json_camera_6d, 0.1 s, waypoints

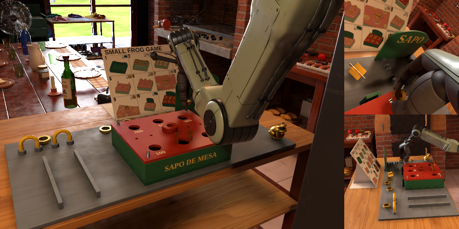R 53 -51 1107, -3 92 39, 39 -35 85, 19, tips 19 36 148, 31 74 150, 8 74 149, -13 52 68. Base. Camera 522, 3 -92 -39
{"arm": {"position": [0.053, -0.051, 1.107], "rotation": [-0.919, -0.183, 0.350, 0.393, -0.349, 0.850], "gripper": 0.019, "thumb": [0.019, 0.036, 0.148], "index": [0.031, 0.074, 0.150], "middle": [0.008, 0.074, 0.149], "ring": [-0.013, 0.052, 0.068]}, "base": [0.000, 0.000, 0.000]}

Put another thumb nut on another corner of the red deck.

{"arm": {"position": [0.052, -0.051, 1.107], "rotation": [-0.919, -0.184, 0.349, 0.393, -0.350, 0.850], "gripper": 0.005, "thumb": [0.020, 0.047, 0.146], "index": [0.030, 0.067, 0.148], "middle": [0.008, 0.069, 0.147], "ring": [-0.013, 0.052, 0.068]}, "base": [0.001, 0.000, 0.000]}
